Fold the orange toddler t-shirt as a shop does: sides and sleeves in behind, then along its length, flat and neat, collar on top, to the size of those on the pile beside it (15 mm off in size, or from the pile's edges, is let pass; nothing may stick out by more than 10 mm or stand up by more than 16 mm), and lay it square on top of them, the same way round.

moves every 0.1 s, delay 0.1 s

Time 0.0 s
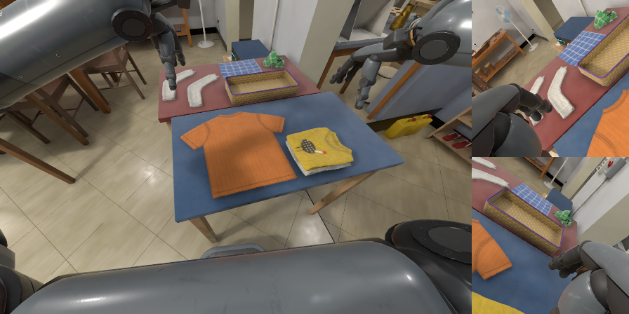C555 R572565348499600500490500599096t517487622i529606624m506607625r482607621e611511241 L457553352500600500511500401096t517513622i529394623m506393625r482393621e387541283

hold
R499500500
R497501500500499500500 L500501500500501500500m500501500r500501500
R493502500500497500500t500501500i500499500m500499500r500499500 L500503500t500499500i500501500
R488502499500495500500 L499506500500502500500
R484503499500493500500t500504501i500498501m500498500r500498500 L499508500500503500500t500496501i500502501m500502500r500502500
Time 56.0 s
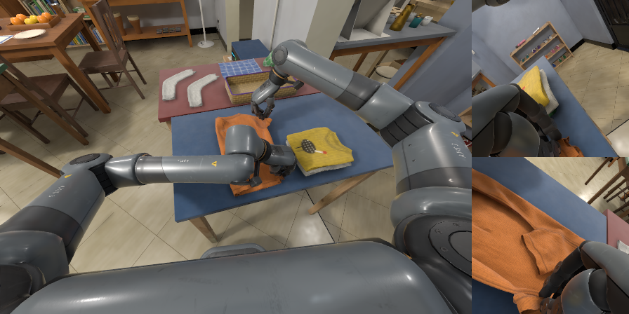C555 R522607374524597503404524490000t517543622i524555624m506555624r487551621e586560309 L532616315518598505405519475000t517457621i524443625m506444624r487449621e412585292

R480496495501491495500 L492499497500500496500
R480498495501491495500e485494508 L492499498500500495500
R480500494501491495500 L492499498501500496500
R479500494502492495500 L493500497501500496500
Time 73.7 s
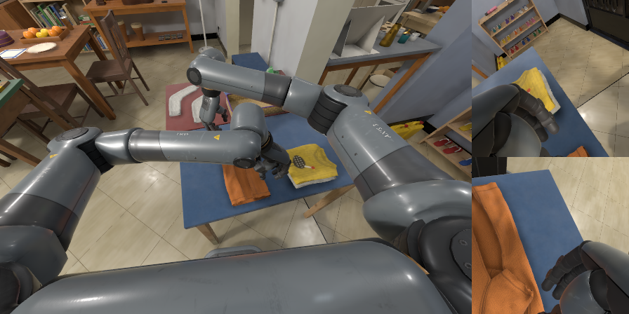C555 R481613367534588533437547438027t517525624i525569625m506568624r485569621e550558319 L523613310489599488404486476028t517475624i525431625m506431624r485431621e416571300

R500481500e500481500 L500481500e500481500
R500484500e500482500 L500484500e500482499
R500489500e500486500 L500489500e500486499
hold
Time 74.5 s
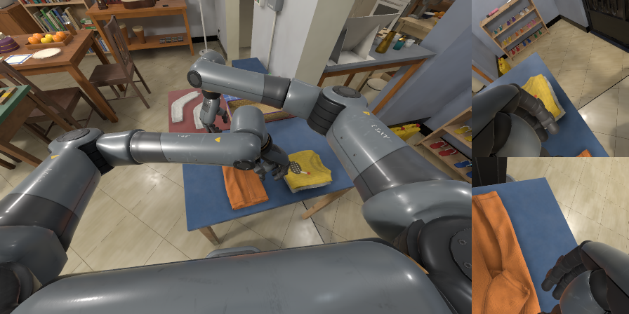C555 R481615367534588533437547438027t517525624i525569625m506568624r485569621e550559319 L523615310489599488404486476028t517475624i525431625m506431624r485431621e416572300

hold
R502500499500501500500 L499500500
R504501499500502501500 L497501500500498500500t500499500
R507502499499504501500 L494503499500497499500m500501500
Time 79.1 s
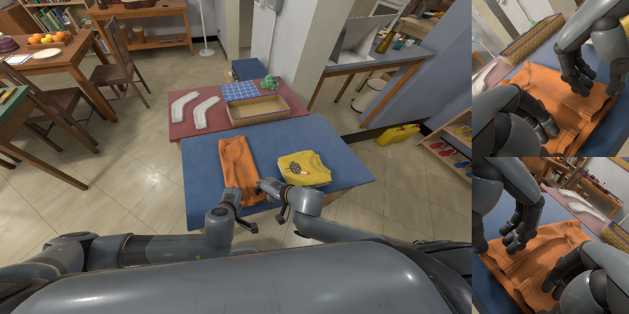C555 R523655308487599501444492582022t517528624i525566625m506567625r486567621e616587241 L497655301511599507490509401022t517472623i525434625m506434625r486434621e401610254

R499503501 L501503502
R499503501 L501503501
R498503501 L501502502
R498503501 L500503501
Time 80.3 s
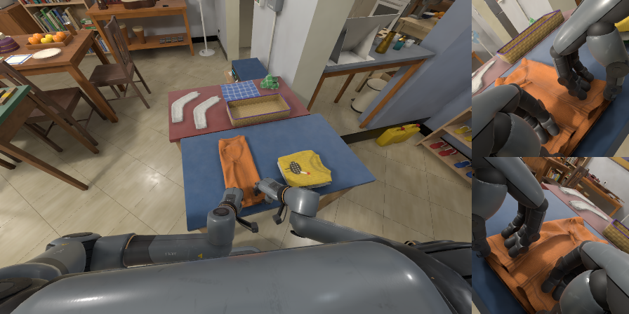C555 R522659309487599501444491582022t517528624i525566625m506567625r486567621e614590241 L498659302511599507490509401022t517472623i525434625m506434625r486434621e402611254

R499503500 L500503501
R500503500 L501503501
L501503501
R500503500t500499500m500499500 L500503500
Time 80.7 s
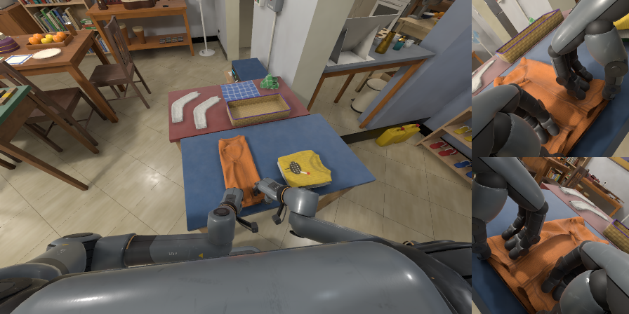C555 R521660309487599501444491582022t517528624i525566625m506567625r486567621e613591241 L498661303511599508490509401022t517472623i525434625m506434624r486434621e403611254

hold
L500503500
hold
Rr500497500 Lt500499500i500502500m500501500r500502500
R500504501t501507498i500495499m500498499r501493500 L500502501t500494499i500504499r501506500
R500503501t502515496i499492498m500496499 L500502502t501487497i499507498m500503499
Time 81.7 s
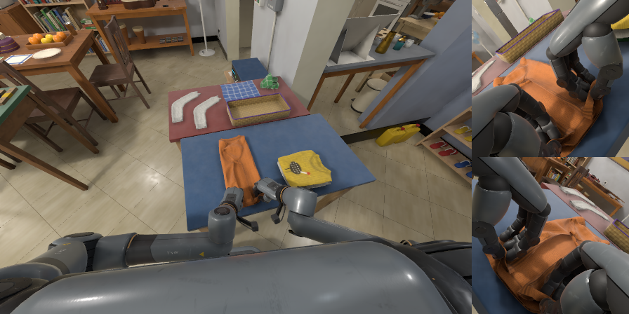C555 R521660309487599501444491582002t518542620i525558623m506561623r486560621e613592241 L499661304511599508490509401000t518457620i525442623m506439623r486440621e403611254

R499502502t501507498i500494499m500497500r500498500 Lt500493498i500506499m500503500r500502500
R499502502m500497500 L500503502m500503499r500502500
R499502502t501509497i499493498m500496500r500498500 L500503502t501492497i499507498m500503500r500502500
R499503502r500498500 L500503502t501491497m500503500r500502500
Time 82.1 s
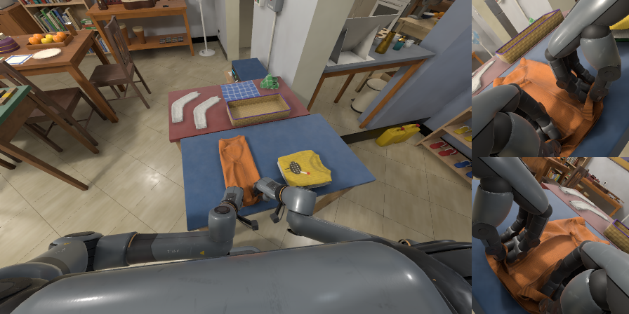C555 R520660310487599502444491582001t518541621i524558624m506559623r487557621e612593242 L499661305511599508490509401000t518457620i524443623m506443622r487444621e403611255

R499503503i499492497 L500502503i499508497
Rt501511496m500497499r500499500 L500503503m500502500r500501500
Lt501490496i499509497m500502500r500501500
R500503501
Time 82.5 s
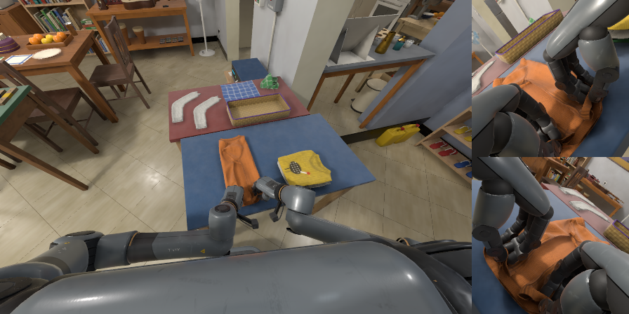C555 R520660311487599502444491582000t518541621i524558624m506558623r487555621e612593243 L499661306511599508490509401000t518457621i524443624m506445622r487446620e403611255

hold
Lr500501501
Lm500501500
hold
Rm500497499 Li499509497
hold
Lt501489496
hold
Lm500502500
R500501501 L499502500i499510497
R500499501 L499500501
R500496502499500500500 L499497501499499499500t501488495r500501500
R500492502498501501500m500496499r500499500 L499492502499499499500i499510496m500502499
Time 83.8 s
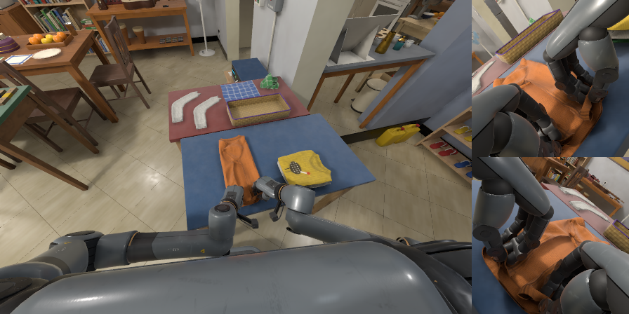C555 R520660311487599501444491582000t518541621i524558624m506558623r487555621e612593243 L499661306511599508490509401000t518457621i524443624m506446623r487447621e403611255

R499487503i499491497 L499487503498499499500
R499484504498501500500 L499484504
R499481506498501500500 L498482505498499499500
R499481508497501500500t501512496 L498481506497499499500
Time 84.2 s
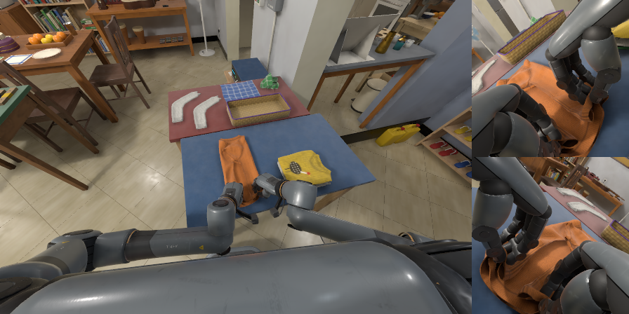C555 R519655312486599499445493583000t518541621i524557624m506559624r487554621e614591246 L498656307512599506491507401000t517457621i524443624m506446623r487448621e403610256

R498480509497501500500 L497479508497499499500e498494509
R497480511497501500500m500495498 L497480510497499499500e497493511
R498480513497501500500i499490497r500499500 L496480513497499498500
R497480515496501500500t501512495 L495481515497499499500
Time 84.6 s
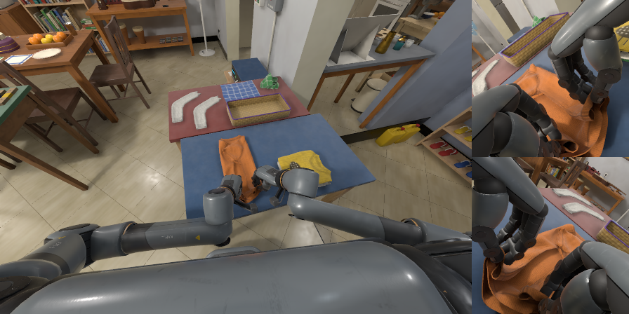C555 R519647316486599495446497584000t518541621i524558624m506559624r487554621e615587252 L497647310514599502493503400000t517457621i524443624m506446623r487448621e402608259

R497482516496501499500 L495482516498499499500
R496483517497501500500t501513495m500494498r500499500 L496483516497499498500
R496484517497501500500 L495485517497499499500
R496486517497501500500i499490496 L495486517497499499500
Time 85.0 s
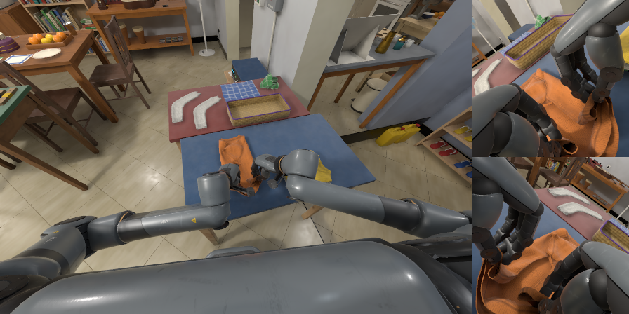C555 R517639322486599490447501585000t518541622i524557624m506558624r487553621e614585261 L495639316517599498495499400000t517457621i524443624m506446623r487448621e401606263

R496488517497501500500 L495488518497498499500
R496488518497502500500t501514495 L495489519497498498500
R495489519497502500500 L495490519497498498500e499492511
R495490520496502500500 L495490519497498499500
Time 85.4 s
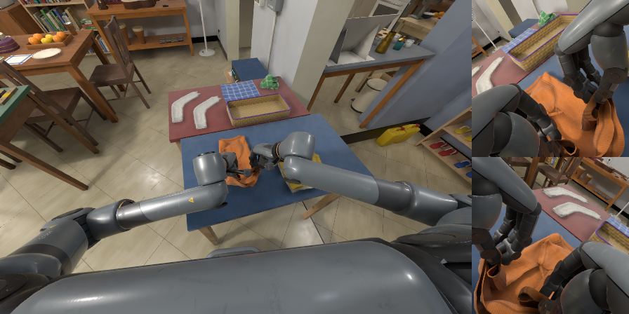C555 R516633330486598485449506586000t518541622i524557624m506558624r487553621e612584269 L493633324519598493497494400000t517457621i524443624m506446623r487448621e402604267

R495490521496501500500i499489496r500499500 L494490520497499499500
R495491520497501500500 L495491521497499499500
R495494518498502499500m500494498 L495494519498498499500
R496495516498502499500 L496495516498498499500
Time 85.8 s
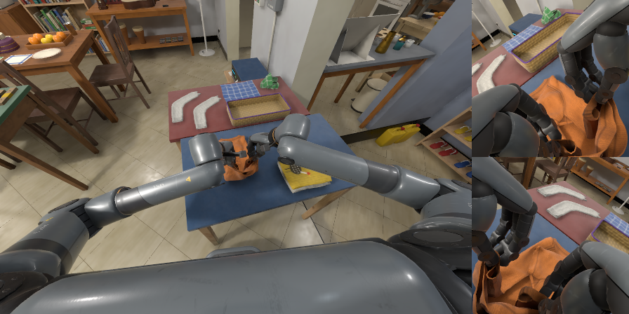C555 R513629339486597480451510587000t518541622i524557624m506558624r487552621e608584277 L491629333521597489499489401000t517457621i524443624m506446623r487448621e402601271

R497496513498501500500e493497513 L496497513498499499500
R497497510t501515494m500494497 L497497511
R498498507499500500500 L498498507500500499500
R499499504 L499499504
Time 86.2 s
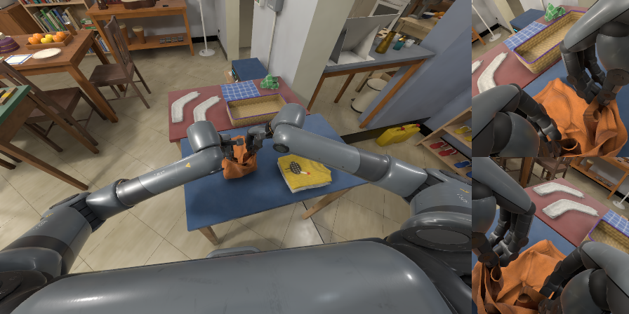C555 R512627345486597478453513587000t518541622i524557624m506558625r487552621e605583283 L489628339522597487501486401000t517457621i524443624m506446623r487448621e403599274

L500500501500499500500
R500500500 L500500500
hold
L500500500
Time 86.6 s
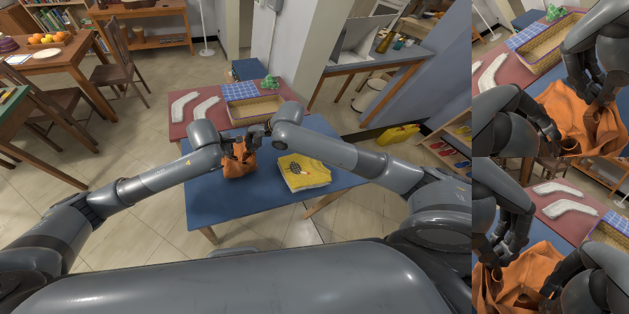C555 R512627346486596477453514587000t518541622i524557625m506557624r487552621e604583284 L489627340523596487501486401000t517457621i524443624m506446623r487448621e403599274

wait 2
R500499501500501500500 L500499501499500500500
R500499503499501500500 L499499503
R500499506 L497499506499500500500
R499499509499501499500 L496499508
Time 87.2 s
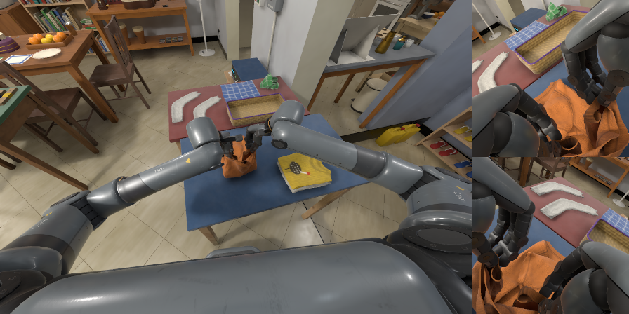C555 R512627347486596477453515587000t518541622i524557625m506557624r487552621e603583285 L488627341523596486501485401000t517457621i524444624m506446623r487448621e403599275

R499498512499501498500 L495498511498499500500
R499498515498501498500 L494498514498498501500
R499499518498502498500 L493499516498498501500
R499499520498502498500 L493500518497498501500
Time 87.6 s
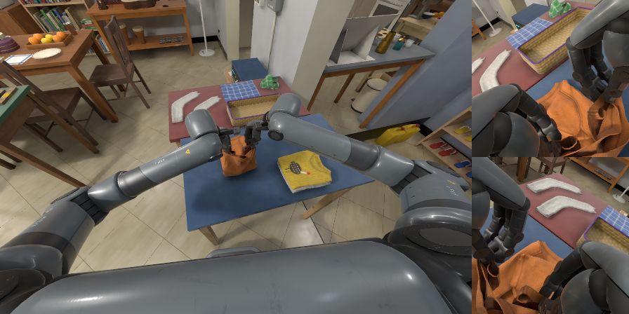C555 R511626352488596475455518588000t518541622i524557625m506557624r487552621e601583288 L487626346523596484503483402000t517457621i524444624m506446623r487448621e404597277

R498500520498502498500 L493500519497498501500
R497501520498502498500 L494500520497498501500
R498502520498502498500 L494502520497498501500
R497504520497503498500 L494505520497498500500
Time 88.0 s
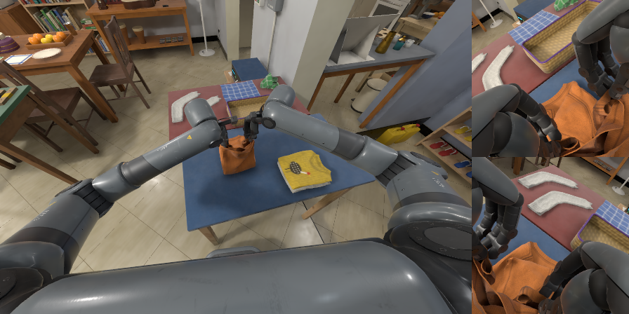C555 R510626361490595472459522588000t518541622i524557624m506557624r487552621e595583294 L484626354522595480506478403000t517457621i524444624m506446623r487448621e406595281

R496507520497503498500 L494508519496498500500e506493510
R495510520497502498500 L495510519496498500500
R495512519498502498500 L496511519497498500500
R496512518498502498500 L496512518497498501500
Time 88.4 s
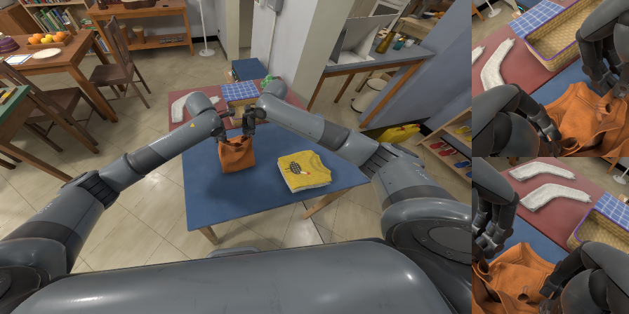C555 R509630370492594467463528589000t517541622i524557624m506557624r487552621e588583300 L481630363523594475509472404000t517457621i524444624m506446623r487448621e409593285

R496512516497502498500 L496513517497498501500
R496512515497502498500 L496513516497498500500
R496513515497502499500 L496514515497498499500
R497515515497502499500 L496514514497498500500
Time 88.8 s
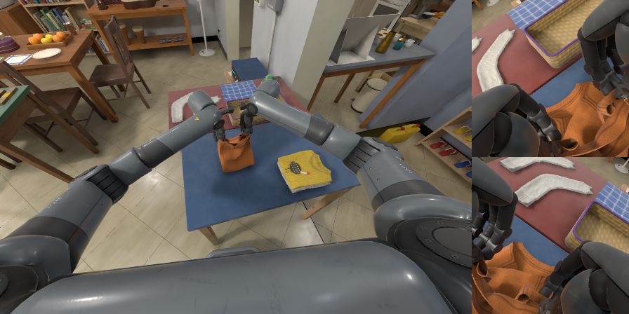C555 R507636378493592462466534588000t517541622i524557624m506557624r487552621e577583306 L479637371524592470512467407000t517457621i524444624m506446623r487448621e415591290

R497516514497502499500 L497516513497498500500
R497516512497502499500 L498516512497498500500
R498515510498502498500 L498515511497498499500
R498513509498501498500 L498514509497498500500
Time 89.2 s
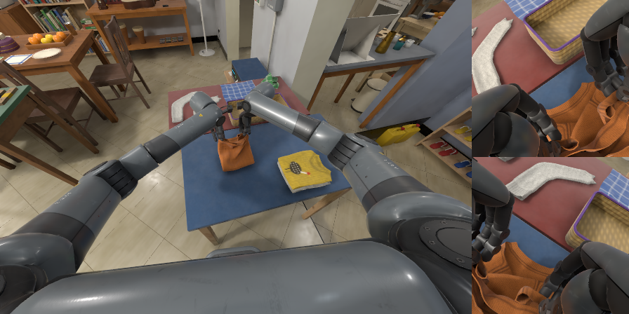C555 R506643383494591458469538587000t517541622i524557624m506557624r487552621e570583308 L478643376525591466515462409000t517457621i524444624m506446623r487448621e419591292

R498511507499501499500 L499511507
R499509504499501500500 L499508505499499500500
R500505503 L499506502
R499503502 L499503502
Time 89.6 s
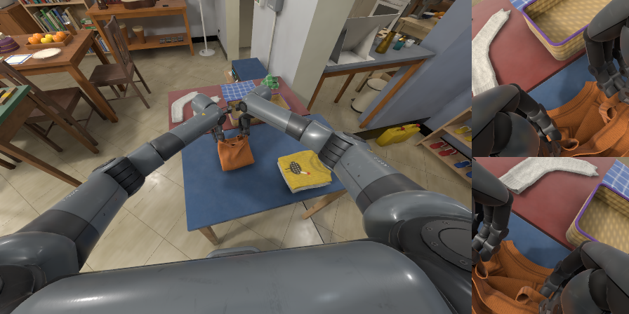C555 R505647385494590456471540587000t517541622i524557624m506557624r487552621e564583310 L477647378526590464516459410000t517457621i524444624m506446623r487448621e424590294

hold
L500500500
hold
hold
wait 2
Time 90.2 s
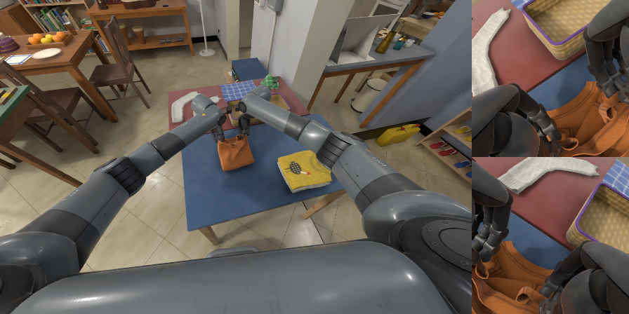C555 R505648386494590456471540587000t517541622i524557624m506557624r487552621e563584310 L477648379526590464516459410000t517457621i524444624m506446623r487448621e424590294

hold
hold
hold
R500500500499500500500
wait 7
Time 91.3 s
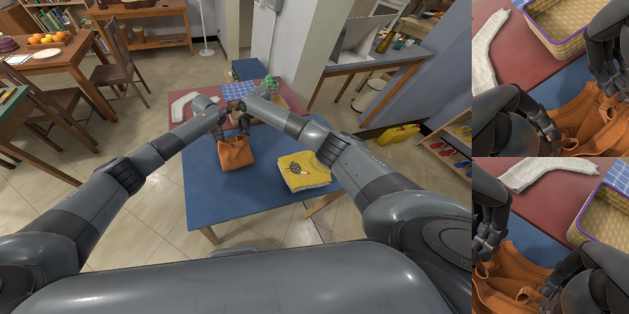C555 R505648386494589456471541587000t517541622i524557624m506557624r487552621e563583310 L477648379526590464516459410000t517457621i524444624m506446623r487448621e424590294

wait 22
R500500500 L499500501499500499500
R500501501500501500500 L498501502
R500503502499501501500 L497502503500499499500
R499505503498501502500 L496503505500499498500
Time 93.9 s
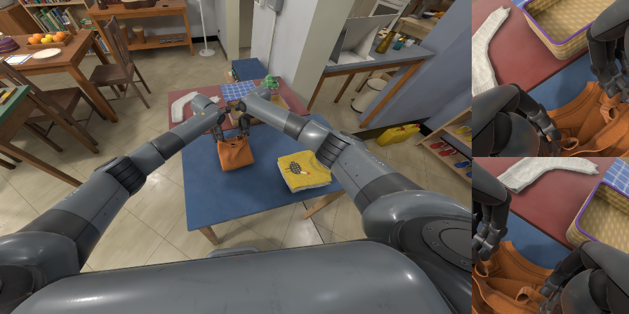C555 R505648386494589456472541587000t517541622i524557624m506557624r487552621e563583310 L477648379527589463516458410000t517457621i524444624m506446623r487448621e425590294

R499506503498501502500 L495505506500498497500
R499506504498502502500 L495505506500498497500
R499506503499501502500 L496506505500499497500
R500506503499501502500 L496506505500499497500
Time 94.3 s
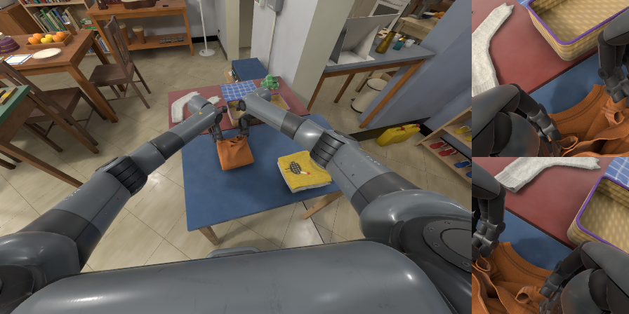C555 R505651388490588453472543586000t517541622i524557624m506557624r487552621e559583311 L475650382531588464516458411000t517457621i524444624m506446623r487448621e425590294

R500506503 L497506504
R499506503499500501500 L497506504499499499500
R500507502 L498507503
R500506502499501500500 L499507503
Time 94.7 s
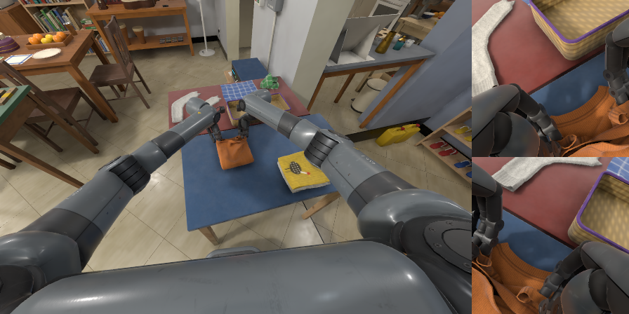C555 R504654389488587452472544585000t517541622i524557624m506557624r487552621e554583312 L474653384534587463516456412000t517457621i524444624m506446623r487448621e428589295

R499504501 L499506502500500500500
L499503501
R500501500
hold
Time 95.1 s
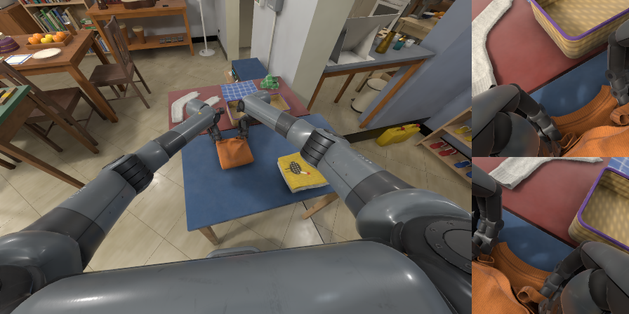C555 R504655389487586451472544585000t517541622i524557624m506557624r487552621e553583312 L473655384534586463516456412000t517457621i524444624m506446623r487448621e429589295

hold
hold
hold
L500500500
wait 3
R499500501 L500500502
R499500503t501510496i499492497m500496498r500502500 L499501504t501493497i499507497m500500501r500498500
